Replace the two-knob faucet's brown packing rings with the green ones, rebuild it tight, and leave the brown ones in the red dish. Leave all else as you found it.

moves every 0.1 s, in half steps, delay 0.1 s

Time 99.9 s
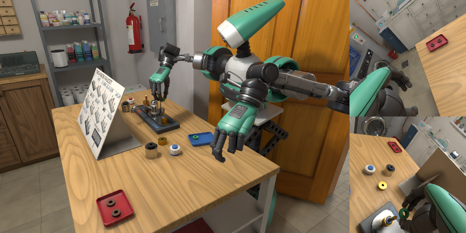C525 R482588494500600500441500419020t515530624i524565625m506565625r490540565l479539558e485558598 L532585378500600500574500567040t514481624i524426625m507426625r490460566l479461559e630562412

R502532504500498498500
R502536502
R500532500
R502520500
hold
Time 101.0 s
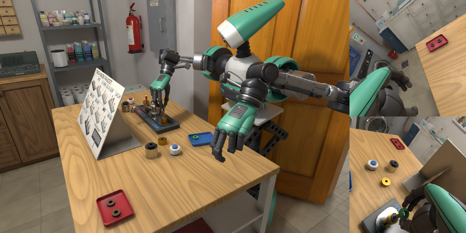C525 R482597495501600500442500419020t515530624i524565625m506565625r490540565l479539558e485562599 L532585378500600500574500567040t514481624i524426625m507426625r490459566l479461559e630562412

R500510500
R500512500
R500512500
R500510500
R500510500
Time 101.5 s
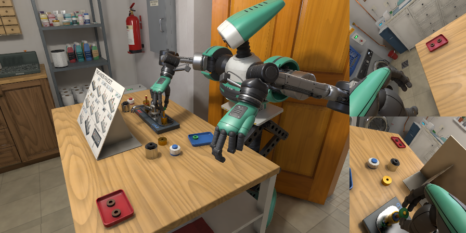C525 R482600495501600500442500419020t515530624i524565626m506564625r490540565l479539558e485563600 L532585378500600500574500567040t514481624i524426625m507426625r490460566l479461559e630562412

R500510502
R498510502
R498510500
R500512500
R500512500
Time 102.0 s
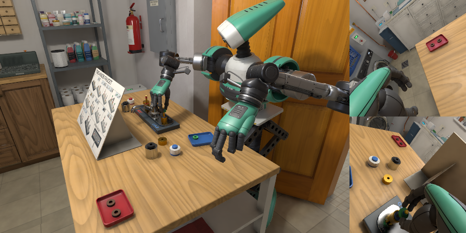C525 R482603495501600500442500419020t515530624i524565626m506564625r490540565l479539558e485565600 L532585378500600500574500567040t514481624i524426625m507426625r490460566l479461559e630562412

R500510502
R500510502
R500512500
R498512500
R498510500
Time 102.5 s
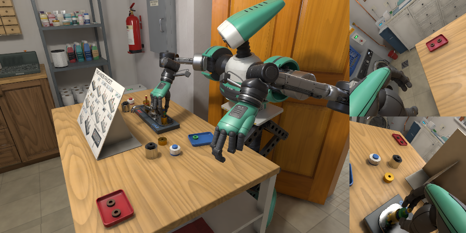C525 R482606495501600500442500419020t515530624i524565626m506564625r490540565l479539558e485566600 L532585378500600500574500567040t514481624i524426625m507426625r490460566l479461559e630562412

R500510502
R500512502
R500512500
R498510500
hold
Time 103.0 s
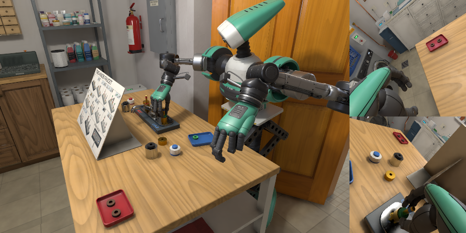C525 R482609495501600500442500418020t515529624i524565626m506564625r490540565l479539558e485567601 L532585378500600500574500567040t514481624i524426625m507426625r490459566l479461559e630562412

R500502500
R500500500
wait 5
R500498500
Rt500501500i500499500
R500496500t500499500i500501500m500501500
Rt500498500i500502500m500502500
R500492500t500497500i500503500m500503500
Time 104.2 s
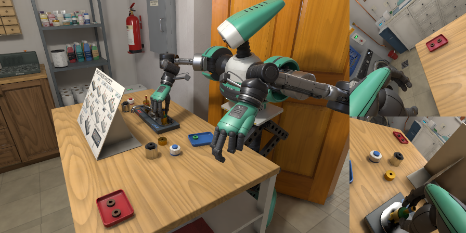C525 R482609495501600500442500419021t515529625i524565626m506564625r490540565l479539558e485567601 L532585378500600500574500567040t514481624i524426625m507426625r490460566l479461559e630562412

R500486500t500501500i500499500m500501500
R500474502t500496500i500504500m500505500r500500501l500500501
R500458502t500490500i500509500m500510501
R500436500t500485500i500515500m500515501
R501424492m500511500
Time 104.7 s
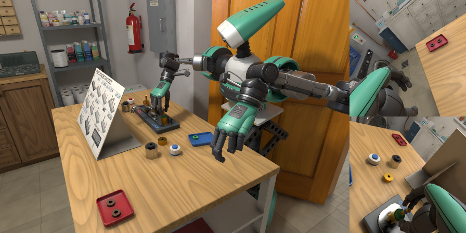C525 R482604495500600500442500419031t515524625i524570626m506571625r490540565l479539559e485565600 L532585378500600500574500567040t514481624i524426625m507426625r490459566l479461559e630562412

R501444462500496500500
R503478429502492502500e485482431
R502514415502490502500e488494419
R499540413500490500500e492508422
R500556419498490500500
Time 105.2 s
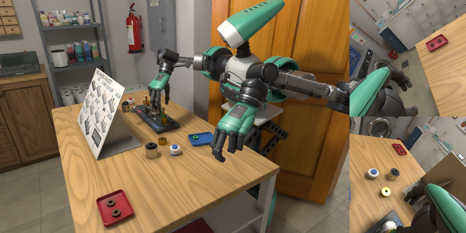C525 R482594482500600501446501416054t515513625i524581626m506582625r490540566l479539559e482561587 L532585378500600500574500567040t514481624i524426625m507426625r490460566l479461559e630562412

R501564427498490500500
R500564434498492500500
R501560439498492500500
R500546454498494502500
R500532468498496502500
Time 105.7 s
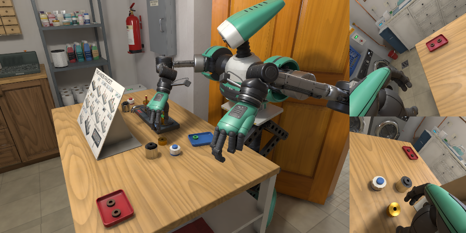C525 R482610463501600501454501411054t515513625i524582626m506582625r490540566l479539559e482567569 L532585378500600500574500567040t514481624i524426625m507426625r490460566l479461559e630562412

R500518484
hold
hold
hold
R502518504
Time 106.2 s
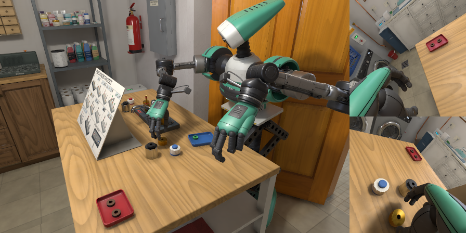C525 R482614458500600500455500411054t515513625i524582626m506582625r490540566l479539559e483569565 L532585378500600500574500567040t514481624i524426625m507426625r490460566l479461559e630562412

R505536505t500505500i500497500m500498500
R502542504t500510500i500491500m500492500
R500538502t500513500i500488500m500488500
R500524502500502500500t500510500i500488500m500488500e500504500
Rt500504500i499494500m500495500
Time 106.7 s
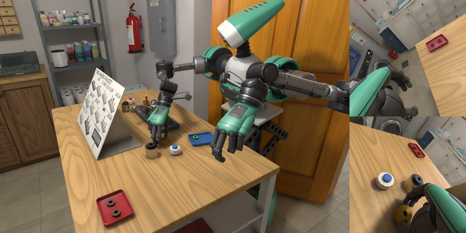C525 R482622459500600500455500411038t515521625i524574626m506575625r490540566l479539559e483573566 L532585378500600500574500567040t514481624i524426625m507426625r490459566l479461559e630562412

R500500500500502500500t500502499i499498499m500500499
Rt501508498i499497499m500498499r500500499l500500499
Rt501514496i499494498m500496498r500500497l500500497
Rt501510498i499495499m500496499
R500496500t501510498i499494499m500495499r500500497
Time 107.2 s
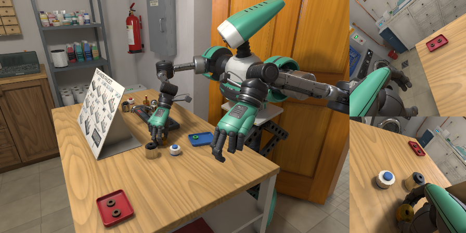C525 R482623459500600500454500411032t515524624i524570626m506571625r490540565l479539558e483573566 L532585378500600500574500567040t514481624i524426625m507426625r490460566l479461559e630562412

R500478502r500500497l501501498
R501458506500498500500l501501498
R501444522500490500500r500500497l501501498
R500434536500482500500r500500497l500500498
R500430548500476500500t501512497i500493498m500494498l500500498
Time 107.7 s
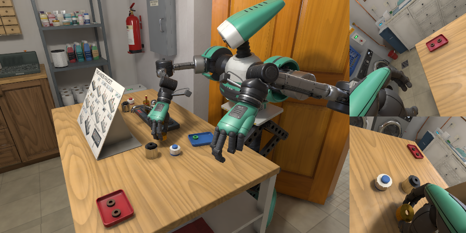C525 R482616461500600500457500410032t515524624i524570626m506571625r491540560l479540555e482570568 L532585377500600500574500567040t514481624i524426625m507426625r490460566l479461559e630562412

R499432557500470500500t501513497i499492498r499501498l500500498e497476557
R499436561500468500500t501514497r499501498l500501498e499478561
R500438563500468498500m500494498
R500442564500466498500r500501499l500501499
R498450567500466500500r500502499
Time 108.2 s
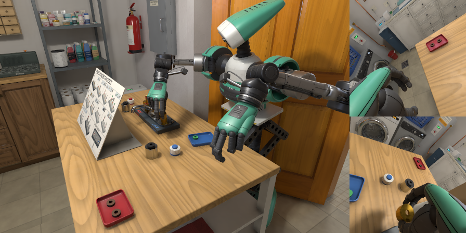C525 R482598476500600500482500402031t515524624i524570625m506571625r490541557l479541552e482565584 L532585378500600500574500567040t514481624i524426625m507426625r490460566l479461559e630562412

R498460567500466500500
R498470565500468500500
R498480551502474500500
R500486534502482500500
R500492516502490498500
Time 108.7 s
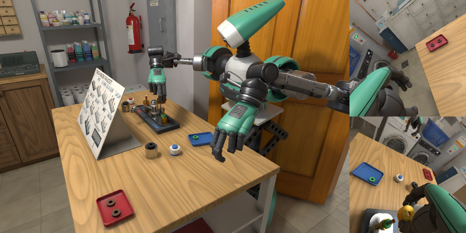C525 R482588492499600499511500401030t515525624i523568625m506571625r490543556l478542551e484565597 L532585378500600500574500567040t514481624i524426625m507426625r490459566l479461559e630562412

R501498506i500496499m500492498
hold
hold
R506520501
R512542501500500502500e504510514
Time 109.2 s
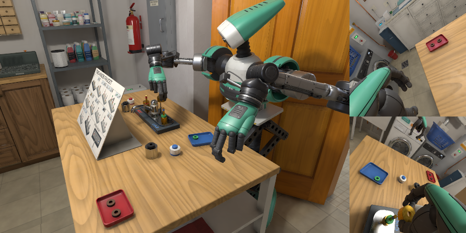C525 R482587495501600500516500401030t515525624i524567625m506572625r490543556l478542551e484565598 L532585378500600500574500567040t514481624i524426625m507426625r490460566l479461559e630562412

R510552501e504512516
R504544500
R500528500t500511498i499497500m500493498
R500508500498500500500t500509498i500498500m500494498
hold
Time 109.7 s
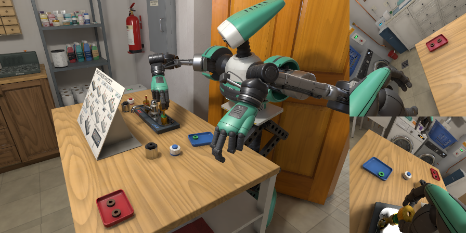C525 R484598495500600500516500401030t515525624i524568625m506572625r490543556l478542551e485568600 L532585378500600500574500567040t514481624i524426625m507426625r490460566l479461559e630561412

hold
hold
R500504500
R500508502
R500510502
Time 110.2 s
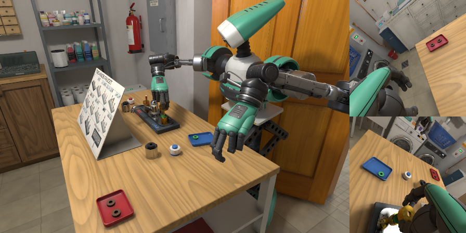C525 R484599495500600500516500401030t515525624i524568625m506572625r490543556l478542551e485569600 L532585378500600500574500567040t514481624i524426625m507426625r490460566l479461559e630561412

R500510502
R500512500
R500510500
R500510500
R500510500
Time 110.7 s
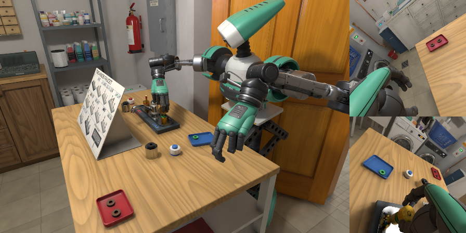C525 R484602495500600500516500401030t515525624i524568625m506572625r490543556l478542551e485570601 L532585378500600500574500567040t514481624i524426625m507426625r490460566l479461559e630561412

R500512500
R500510502
R500510502
R500510500
R500510500
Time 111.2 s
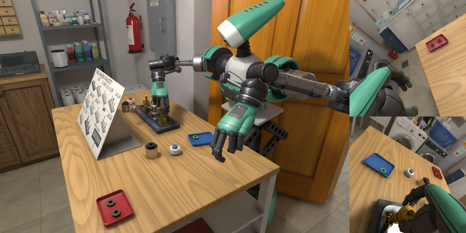C525 R484605495500600500516500401030t515525624i524568625m506572625r490543556l478542551e485571601 L532585378500600500574500567040t514481624i524426625m507426625r490460566l479461559e630561412

R500510500
R500510500
R500510500
R500510500
R500510502
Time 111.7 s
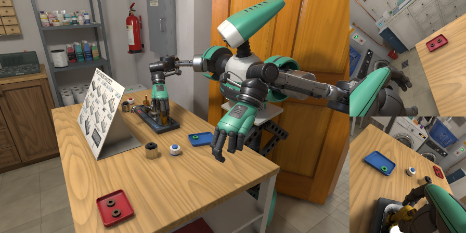C525 R484608495500600500516500401030t515525624i524568625m506572625r490543556l478542551e485572602 L532585378500600500574500567040t514481624i524426625m507426625r490459566l479461559e630561412

R500498500t500511498i499497499m500493498
R500498500m500492498
hold
hold
Rt500511497
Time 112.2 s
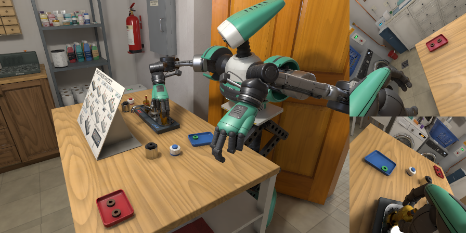C525 R484609495500600500516500401030t515525624i524568625m506572625r490543556l478542551e486573602 L532585378500600500574500567040t514481624i524426625m507426625r490459566l479461559e630561412

hold
R498500500500502500500t500509498m499493498
R498500500502530500500t499508498i499498499
R498500502502570500500
R498502502502594498500t500510498i499497500m500492498
R498502502502602498500t500511498i499495500m500491498
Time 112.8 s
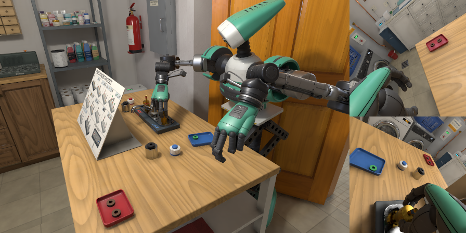C525 R484609495500600500482500402030t515526624i524569625m506573625r490543556l478542551e486571603 L532585377500600500574500567040t514481624i524426625m507426625r490459566l479461559e630561412

R498502502500578500500i499494499m500490497
R499502504500538502500i499493498m500489497
hold
hold
R500498502500500500500
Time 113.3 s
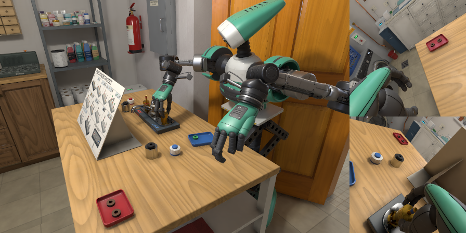C525 R484608494500600500441499419029t516526624i524569625m506573625r490543556l478542551e485570599 L532585377500600500574500567040t514481624i524426625m507426625r490460566l479461559e630561412

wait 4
R500498502500500500500
hold
Rt499511497i499495499
hold
R500500502t499507498i499497499m500494498
R499502506502502500500t500502500i500499500m500498500
R499504508t500499500i500501500m500501500
R499504508496500502500t500498500i500501500m500501500
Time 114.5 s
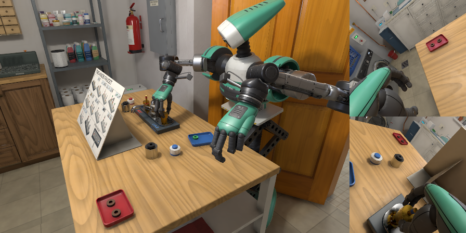C525 R484608494499600499441499419030t516525624i524569625m506573625r490543556l478542551e485570599 L532585377500600500574500567040t514481624i524426625m507426625r490460566l479461559e630561412

R499502506491498507500t500498500i500501500m500501500
R496498502489498507500t500497500i500502500m500502500
R496494500489500507500t500492500i499507500m500506500r500499502l500499501
R496494497489500507500t500487500i499513500m500512500r500499504l500498504
R493494495489500507500t500483500i499516500m500515500l500499503
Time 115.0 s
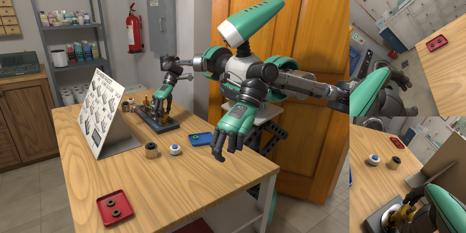C525 R483608494494599492441490420039t516521624i525573626m506577625r490543556l478542551e486572603 L532585378500600500574500567040t514481624i524426625m507426625r490460566l479461559e630561412

R493494495489500507500m500510500r500499506l501499505
R493492495489500509500m500504500l501499504
R493492495489500509500m500499500r500499505l501499504
R496494497491500507500m500499500r500499503l500500502
Rt499500500r500500502l500500502
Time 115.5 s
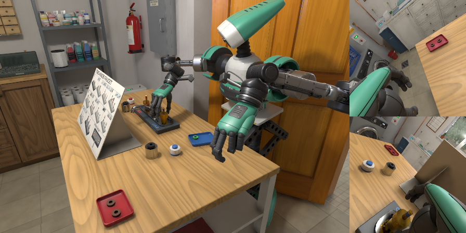C525 R481606492486597482443477421070t516505624i524589626m506590625r490541564l479539558e487573606 L532585378500600500574500567040t514481624i524426625m507426625r490460566l479461559e630561412

R498498500498500500500r500500501l500500501
hold
R500500500
R500500498
R499500492
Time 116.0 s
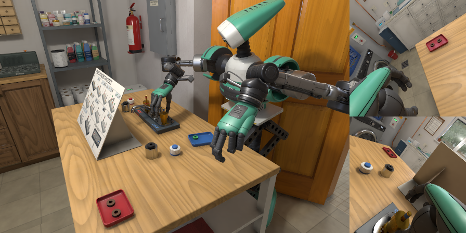C525 R480606492485597479443474422070t515505624i524589626m506589625r490540566l479539560e487573606 L532585378500600500574500567040t514481624i524426625m507426625r490460566l479461559e630561412

R500502484
R506502469
R509500459
R496500452t502506501
R474500455498500502500t501508501e489498463
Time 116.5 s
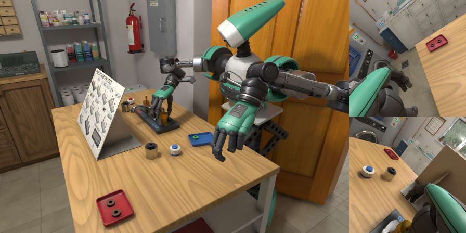C525 R482606485486597480443475422076t516498624i524589626m506589625r490540566l479539560e485574600 L532584378500600500574500567040t514481624i524426625m507426625r490460566l479461559e630561412

R452500474t499510501e496494484
R445498499t497509500
R456498532t494505500
R478502553t493501500
R509502553t493495500
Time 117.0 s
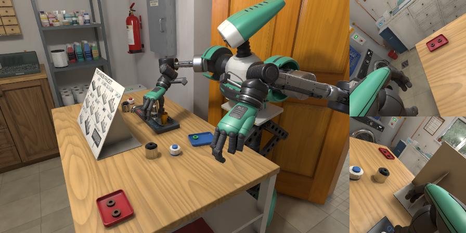C525 R472606484485597479443474422060t518514625i524589626m506589625r490540566l479539560e484574598 L532585377500600500574500567040t514481624i524426625m507426625r490460566l479461559e630561412

R531502540t495491500
R545502519t500488499
R546502498t504488499
R539502475t509490500
R525502459t512497501e484500454
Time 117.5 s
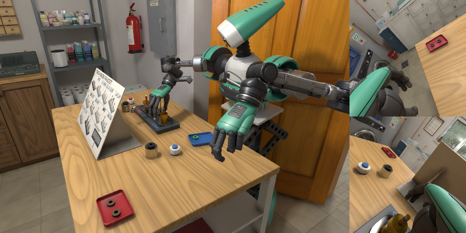C525 R479606490484597479444474422073t505501623i524589626m506589625r490540566l479539560e487574605 L532585378500600500574500567040t514481624i524426625m507426625r490460566l479461559e630561412

R502500449t513502501
R476500453t509507501
R454500473t503508500
R448500500t499506500
R460500531t495504500
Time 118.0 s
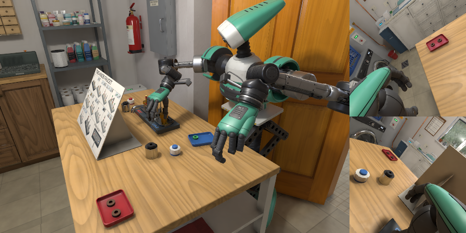C525 R476607480485597479443474422071t524503624i524589626m506589625r490540566l479539560e484574595 L532585377500600500574500567040t514481624i524426625m507426625r490460566l479461559e630562412

R478500553t492501500
R507502554t489495500
R531504542t491488500
R549504522t496485500e506496517
R550504500t502485500e498496496
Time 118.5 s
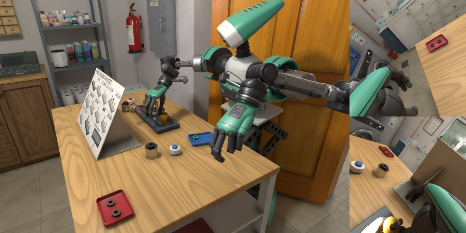C525 R474606491484596479443474422063t508511624i524589626m506589625r490540566l479539560e487574605 L531585378500600500575500567040t514481624i524426625m507426625r490460566l479461559e630562412

R541502475t507489500
R523502461t510496501
R500500452t511501501
R479500456t507506501
R456500473t502509501
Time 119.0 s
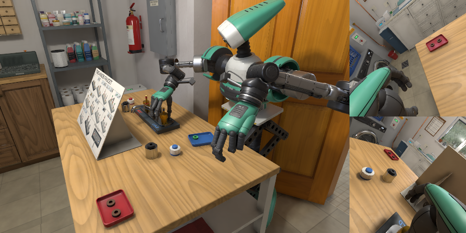C525 R481607483485597479444474422080t518494624i524589626m506589625r490540566l479539560e484574597 L532585378500600500574500567040t514481624i524426625m507426625r490460566l479461559e630562412

R445500499t498510501
R456500532t494508500
R476502553t491503500
R509504555t489496499
R533504542t492490499e513492539
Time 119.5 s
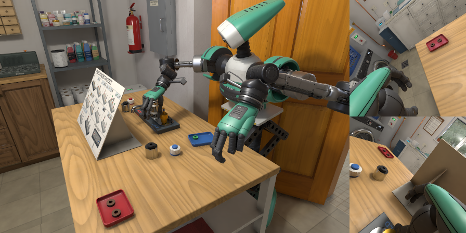C525 R471606486484597479443474422059t517516624i524589626m506589625r490540566l479539560e485574600 L532585377500600500574500567040t514481624i524426625m507426625r490460566l479461559e630562412

R547504520t497486499
R548502498t502487500
R541502475t507490501
R525500461t510496501
R502502451t513501501
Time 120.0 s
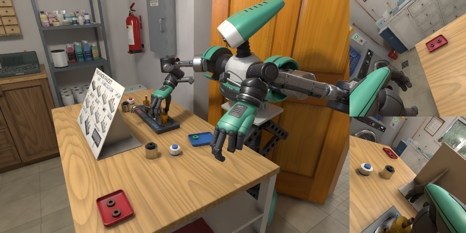C525 R481607488485597479444474422079t506496623i524589626m506589625r490540566l479539560e486574603 L532584378500600500574500567040t514481624i524426625m507426625r490460566l479461559e630562412

R478502454t510507501
R454502471t503509501
R445500499t499508501
R460500531t495506500
R480500553t492502500e515490555
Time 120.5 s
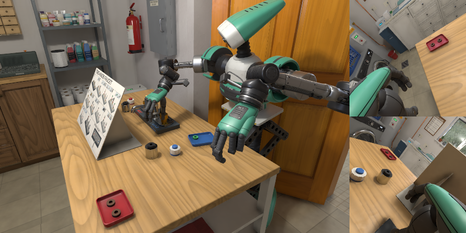C525 R473607481485597479443474422068t524506625i524589626m506589625r490540566l479539560e484575595 L532585377500600500574500567040t514481624i524426625m507426625r490460566l479461559e630562412

R509502555t490496499
R534504544t492489500
R552506526t497486500
R552502510t502485500
R534500502t506490500
